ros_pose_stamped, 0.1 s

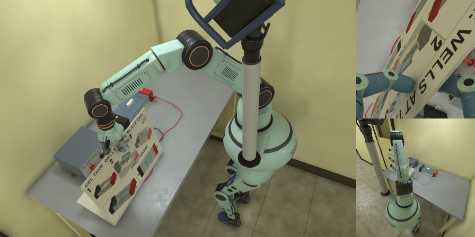R 366 457 256, -1 -1 -100, 100 2 -1, 0, tips 0 -11 131, 6 4 133, -5 4 133. Base. Camera -191 844 1078, 38 -56 -74, -88 -47 -9
pose: {position: {x: 0.3655, y: 0.4570, z: 0.2556}, orientation: {x: 0.699, y: 0.716, z: -0.004, w: 0.000}}
gripper: {position: 0.0004}
thumb: {thumb_x: 0.0000, thumb_y: -0.0107, thumb_z: 0.1312}
index: {index_x: 0.0057, index_y: 0.0042, index_z: 0.1332}
middle: {middle_x: -0.0053, middle_y: 0.0043, middle_z: 0.1328}
base: {forward: 0.0000, left: 0.0000, turn_left: 0.000}

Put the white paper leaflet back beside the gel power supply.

pose: {position: {x: 0.3837, y: 0.4570, z: 0.2499}, orientation: {x: 0.698, y: 0.716, z: -0.004, w: 0.001}}
gripper: {position: 0.0000}
thumb: {thumb_x: 0.0000, thumb_y: -0.0040, thumb_z: 0.1273}
index: {index_x: -0.0043, index_y: -0.0020, index_z: 0.1239}
middle: {middle_x: 0.0045, middle_y: -0.0024, middle_z: 0.1238}
base: {forward: 0.0003, left: 0.0000, turn_left: 0.000}
